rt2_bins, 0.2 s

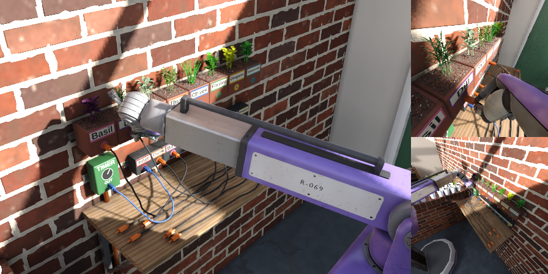R 780 101 263, 52 11 -85, 6 -99 -9, 0, tips 13 45 121, 19 61 122, 6 37 76, -8 29 64, -17 31 57. Base. Camera -40 696 878, 58 -62 -53, -73 -68 0

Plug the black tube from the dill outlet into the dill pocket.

0 128 128 128 128 128 128 255 128 128 128 128 128 128 129 127 127 128 128 128 128 128 128 128 128 128
